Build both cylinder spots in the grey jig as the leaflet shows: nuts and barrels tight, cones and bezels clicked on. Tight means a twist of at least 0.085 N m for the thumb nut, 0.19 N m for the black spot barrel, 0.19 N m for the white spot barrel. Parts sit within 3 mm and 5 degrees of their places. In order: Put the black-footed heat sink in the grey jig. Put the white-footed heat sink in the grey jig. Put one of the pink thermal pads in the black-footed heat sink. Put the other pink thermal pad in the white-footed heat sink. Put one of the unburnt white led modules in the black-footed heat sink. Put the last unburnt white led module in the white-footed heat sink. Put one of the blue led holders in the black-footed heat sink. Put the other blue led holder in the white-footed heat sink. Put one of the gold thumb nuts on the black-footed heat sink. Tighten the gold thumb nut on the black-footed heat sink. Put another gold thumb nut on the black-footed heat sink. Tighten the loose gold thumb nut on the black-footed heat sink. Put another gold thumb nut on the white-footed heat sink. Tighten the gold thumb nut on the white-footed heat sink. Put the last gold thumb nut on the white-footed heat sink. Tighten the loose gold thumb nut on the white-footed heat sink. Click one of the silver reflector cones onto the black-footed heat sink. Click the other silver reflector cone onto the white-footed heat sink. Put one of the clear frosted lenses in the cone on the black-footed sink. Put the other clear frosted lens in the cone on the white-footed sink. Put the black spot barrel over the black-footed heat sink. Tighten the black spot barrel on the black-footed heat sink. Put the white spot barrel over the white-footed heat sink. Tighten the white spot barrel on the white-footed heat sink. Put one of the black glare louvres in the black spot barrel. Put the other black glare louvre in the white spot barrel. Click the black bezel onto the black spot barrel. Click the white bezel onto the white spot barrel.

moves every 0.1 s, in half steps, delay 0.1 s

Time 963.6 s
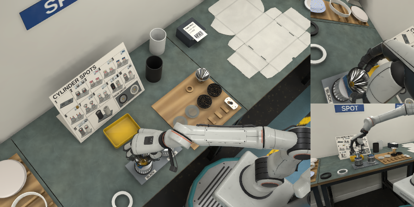C563 R504855363499600501401499514070t521520676i534612678m509612678r485560580l469559572e640778352

hold
R502502501
R502504501
R502504501
R502504501
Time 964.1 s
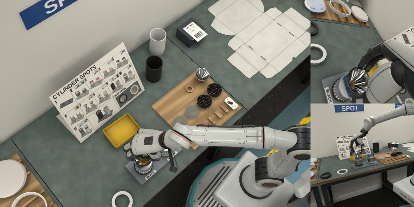C563 R504855363499600501401499514070t521520676i534612678m509612678r485560580l469559572e640778352

R502504501
hold
Rt502509500m500496500
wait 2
R502500501
R502496501
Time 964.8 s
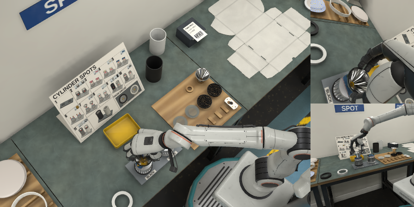C563 R504855363499600501401499514071t521520677i534611678m509612678r485560580l469559572e640778352

R502496501
R502494501
hold
hold
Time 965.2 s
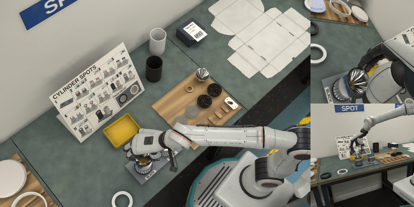C563 R504855363499600501401499514071t521520677i534612678m509612678r485560580l469559572e640778352

R502498501
R502500501t501507499i500497499m500497499
Rt500502500i500499500m500499500
Rt500499500i500501500m500501500
Rt500499500i500502500m500502500
Rt500499500i500502500m500502500
Rt500498500i500503500m500503500
Rt500495500i500506500m500505500r500499502l500499502
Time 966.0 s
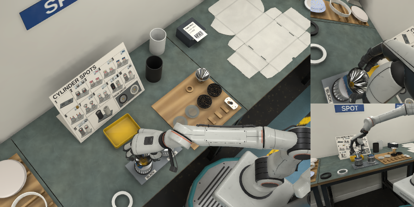C563 R504855363499600501401499514075t521518677i534614678m509614678r485560580l469559572e640778352

Rt500492500i500508500m500508500r501496504
Rt500494500m500506500r500498508l501497507
Rr500499506l501499504
Rr500500504l501498507
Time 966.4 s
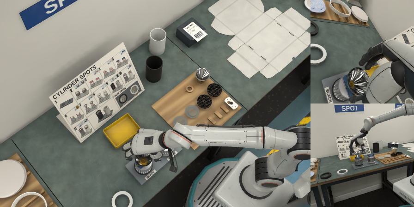C563 R504855363499600501401499514090t521511677i534622678m509622678r486557586l469557577e640778352

Rr500500503l501499506
Rt500501500r500500503
Rr500500503
Rr500500503l500500501
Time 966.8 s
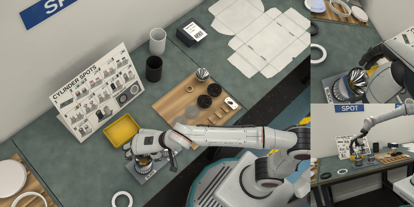C563 R504855363499600501401499514090t521511677i534622678m509622678r486557591l470556584e640778352

R502496501r500500503
R505486504500502500500
R507474512500506500500
R520468529500508500500
R531470547500512500500
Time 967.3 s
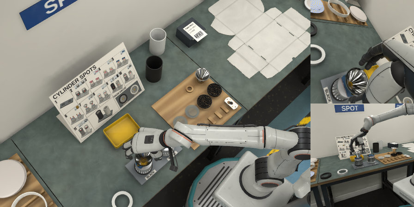C563 R505852364499600501401499516090t521511677i534622678m509622678r486557594l469556584e641778352

R543476564500516500500
R551484579501518498500
R557492586501518498500
R556498588501518498500
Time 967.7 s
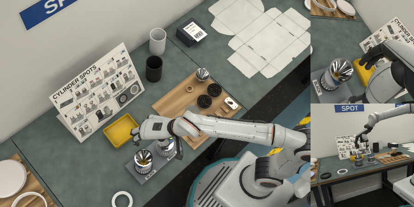C563 R513847377499600501404499527090t521511677i534622678m509622678r486557594l469556584e648778350

R556504588501520498500
R556506588501520498500
R558508589501520498500
R558510589501520498500
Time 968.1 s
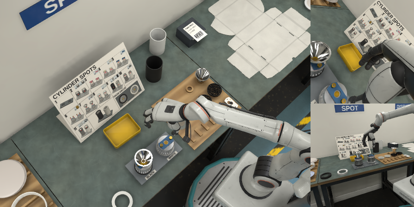C563 R525848396499600500409499540090t521511677i534622678m509622678r486557594l469556584e653779347

R556512588504520497500
R555512590504520497500
R556514588501520498500
R558516589501520498500
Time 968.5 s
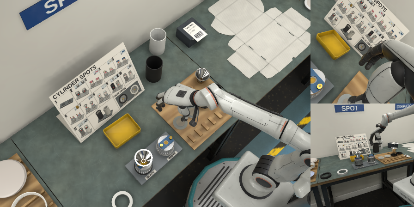C563 R537850416499600500416499554090t521511677i534622678m509622678r486557594l469556584e653779344

R556516588504518497500
R556518588504520497500
R556518588503520499500
R556518588503520499500
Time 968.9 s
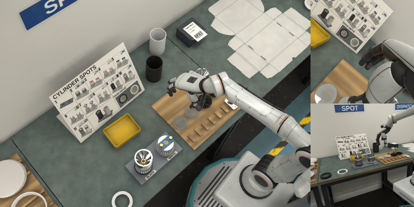C563 R550854435499600499424500565090t521511677i534622678m509622678r486557594l469556584e650778343

R554520587502520496500
R555520585502520496500
R556520588503520499500
R556520588503520499500
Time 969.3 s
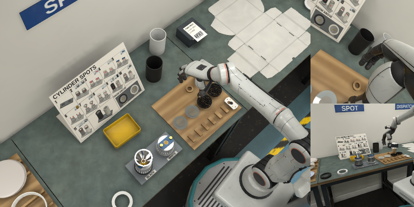C563 R561858454500600499435501576090t521511677i534622678m509622678r486557594l469556584e644778348

R552520582503518499500
R549518576503518499500
R541516563503516499500
R532512550504512497500
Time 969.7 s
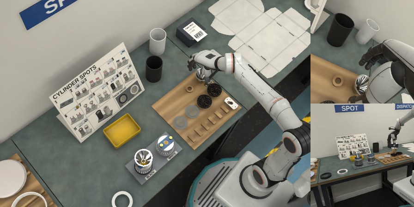C563 R573862472499600499446501584090t521511677i534622678m509622678r486557594l469556584e640778356

R522508534504508497500
R515506525503504499500
hold
hold
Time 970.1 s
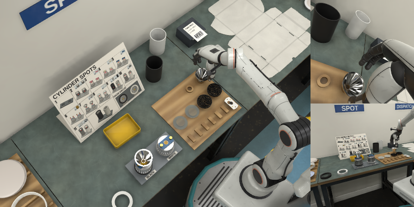C563 R578864480500600499452501588090t521511677i534622678m509622678r486557594l469556584e638778361

R501498498
hold
R502498501500502500500
hold
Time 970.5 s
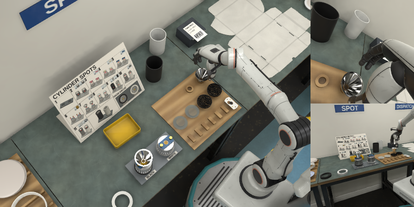C563 R579865481500600500452500588090t521511677i534622678m509622678r486557594l469556584e638778361

R501506498
R502520496
R502530496
R501534498
